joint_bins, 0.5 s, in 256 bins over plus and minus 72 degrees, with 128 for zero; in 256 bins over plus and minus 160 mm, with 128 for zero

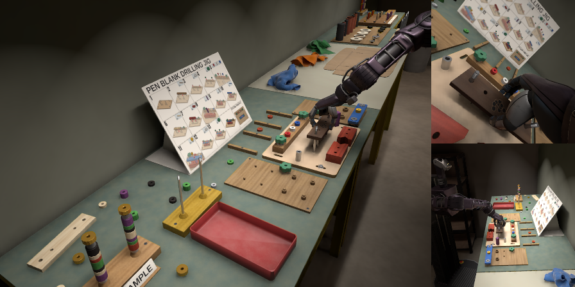R joints 109 29 -120 115 55 -54 85, 499 -23 67, 0 0 -100, 96 29 0, 41, tips 13 13 104, 20 66 105, 5 67 105, -8 34 49, -18 33 44. Torso joints 629. Base. Camera -35 866 588, 67 -54 -51, -65 -76 -5

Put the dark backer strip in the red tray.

139 129 132 128 144 126 119 84 128 128 128 128 128 128 128 128 128 128 129 127 128 129 128 128 128 128 128
